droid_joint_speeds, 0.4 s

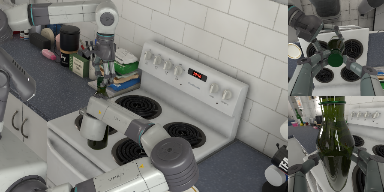R joints -46 145 78 123 -139 40 -8, 561 87 180, 69 66 -30, 69 -72 0, 67, tips 0 -42 145, 12 42 147, -12 41 146. L joints 155 21 -122 71 -43 99 120, 565 91 299, 0 0 -100, 17 99 0, 25, tips 0 22 144, 12 -20 146, -12 -21 146. Torso joints 160. Camera -317 -892 964, 66 58 -47, 70 -70 11

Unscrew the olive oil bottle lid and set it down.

[0.00, 0.00, 0.00, 0.00, 0.00, 0.00, 0.00, 0.59, 0.000, 0.000, 0.000, 0.000, 0.000, 0.000, 0.000, 0.000, 0.000, 0.02, -0.02, 0.00, -0.06, 0.02, 0.04, 1.25, 0.92, 0.000, 0.000, 0.000, 0.000, 0.000, 0.000, 0.000, 0.000, 0.000, 0.000]
